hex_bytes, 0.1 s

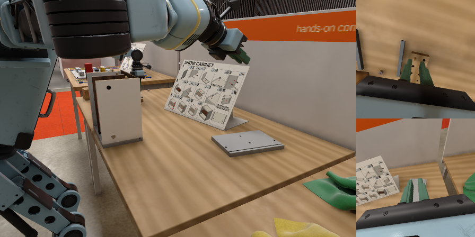R 188 56 685, 72 50 48, 56 0 -83, 14. L -245 305 1416, 0 100 0, 48 0 -88, 20. Base. Camera 1139, 0 33 94, 100 -1 0

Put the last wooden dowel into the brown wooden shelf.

800800800800800800E027FB7F9883800800800D16800800800
